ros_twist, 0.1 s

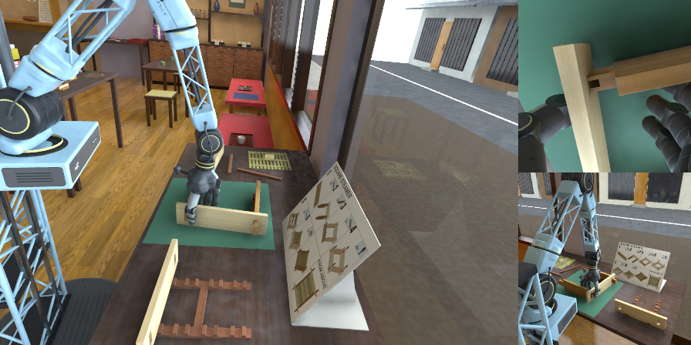R 515 -31 44, -12 2 -99, 49 87 -4, 73, tips 0 -36 178, 30 65 177, 0 60 178, -30 60 178. Camera 479 -937 663, 23 86 -45, 97 -21 9

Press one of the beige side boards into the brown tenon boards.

twist: {linear: {x: 0.000, y: 0.000, z: 0.000}, angular: {x: 0.00, y: 0.00, z: 0.00}}
gripper: {position: 0.048}
thumb: {thumb_x: 0.000, thumb_y: 0.056, thumb_z: -0.012}
index: {index_x: 0.000, index_y: 0.000, index_z: 0.000}
middle: {middle_x: 0.000, middle_y: 0.000, middle_z: 0.000}
ring: {ring_x: 0.000, ring_y: 0.000, ring_z: 0.000}
